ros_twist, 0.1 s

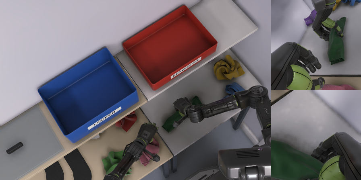R 492 -70 17, 1 0 -100, 100 -2 1, 39, tips 15 6 125, 21 60 126, 4 60 126, -13 59 122, -28 55 109. L 454 120 87, 13 -22 -97, -48 84 -26, 18, tips 15 -30 125, 21 -63 125, 4 -64 125, -13 -63 122, -28 -66 109. Base. Camera -11 321 1932, 36 -13 -92, -55 -83 -10

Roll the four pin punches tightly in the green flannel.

right_twist: {linear: {x: 0.007, y: 0.000, z: -0.003}, angular: {x: 0.00, y: 0.00, z: 0.00}}
right_gripper: {position: 0.024}
right_thumb: {thumb_x: 0.001, thumb_y: -0.011, thumb_z: 0.004}
right_index: {index_x: 0.001, index_y: -0.019, index_z: 0.000}
right_middle: {middle_x: -0.001, middle_y: -0.012, middle_z: 0.001}
right_ring: {ring_x: -0.001, ring_y: -0.018, ring_z: 0.001}
right_little: {little_x: 0.000, little_y: -0.015, little_z: 0.000}
left_twist: {linear: {x: 0.000, y: 0.000, z: 0.000}, angular: {x: 0.00, y: 0.00, z: 0.00}}
left_gripper: {position: 0.018}
left_thumb: {thumb_x: 0.000, thumb_y: 0.000, thumb_z: 0.000}
left_index: {index_x: 0.000, index_y: 0.000, index_z: 0.000}
left_middle: {middle_x: 0.000, middle_y: 0.000, middle_z: 0.000}
left_ring: {ring_x: 0.000, ring_y: 0.000, ring_z: 0.000}
left_little: {little_x: 0.000, little_y: 0.000, little_z: 0.000}
cmd_vel: {linear: {x: 0.000, y: 0.000}, angular: {z: 0.00}}
